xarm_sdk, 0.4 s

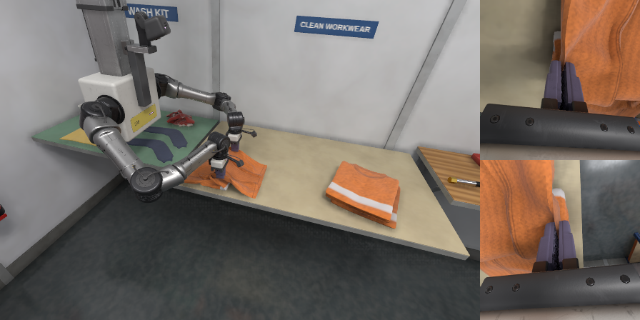R 527 -126 890, 5 0 -100, -1 -100 0, 3. L 529 117 889, 4 0 -100, -1 -100 0, 4. Base. Camera 789 -926 1555, -18 80 -57, 97 25 5
right.set_servo_cartesian([527.0, -125.9, 889.6, -180.0, -2.7, -0.6])
right.set_gripper_position(32)
left.set_servo_cartesian([529.4, 116.8, 888.8, -179.8, -2.5, -0.7])
left.set_gripper_position(32)
base.move(0.0, 0.0, 0.0)

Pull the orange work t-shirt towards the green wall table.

right.set_servo_cartesian([490.2, -125.8, 854.0, -180.1, -0.9, -0.6])
right.set_gripper_position(4)
left.set_servo_cartesian([492.3, 117.3, 852.7, -179.8, -0.6, -0.6])
left.set_gripper_position(4)
base.move(-0.1, -0.2, 0.0)
